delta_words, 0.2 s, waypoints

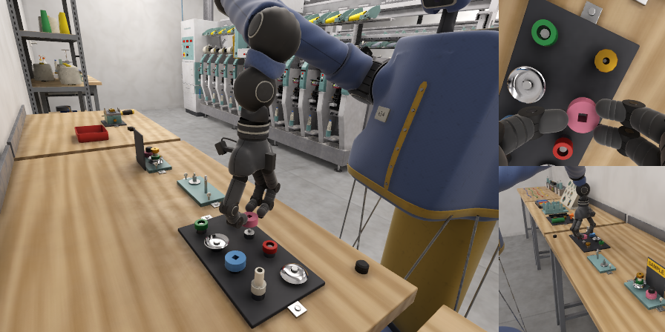R 14 309 504, 0 100 0, 57 0 82, 27, tips 0 -26 159, 15 24 161, -15 24 160. Camera 365, 2 36 93, 100 -5 0

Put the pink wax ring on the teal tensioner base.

R left 13 up 29 away 19 cw 2 close 15t500517491i500485493m500485493
